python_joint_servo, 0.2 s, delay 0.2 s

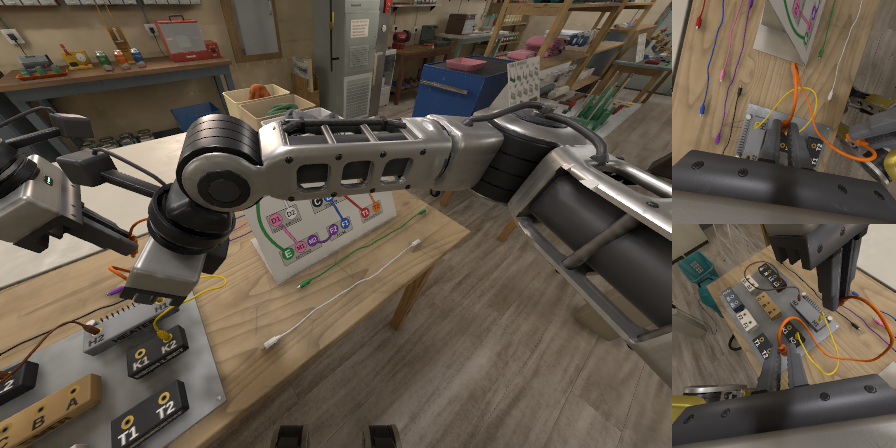R joints 90 -2 -85 104 86 -53 7, 260 228 1046, -12 66 -74, 98 18 0, 10. L joints 117 90 -100 129 104 -86 -9, 332 308 1047, 19 -22 -96, -76 -65 0, 11. Torso joints 420. Base. Head 0 45. Camera 121 0 1295, 71 0 -71, 0 -100 0
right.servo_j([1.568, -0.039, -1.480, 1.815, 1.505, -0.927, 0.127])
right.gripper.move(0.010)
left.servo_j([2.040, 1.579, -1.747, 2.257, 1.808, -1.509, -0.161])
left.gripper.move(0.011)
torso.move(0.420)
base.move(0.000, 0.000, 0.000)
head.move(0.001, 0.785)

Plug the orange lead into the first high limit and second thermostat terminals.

right.servo_j([1.564, -0.038, -1.478, 1.809, 1.516, -0.929, 0.106])
right.gripper.move(0.000)
left.servo_j([2.039, 1.574, -1.748, 2.253, 1.808, -1.508, -0.160])
left.gripper.move(0.000)
base.move(-0.024, -0.001, 0.166)
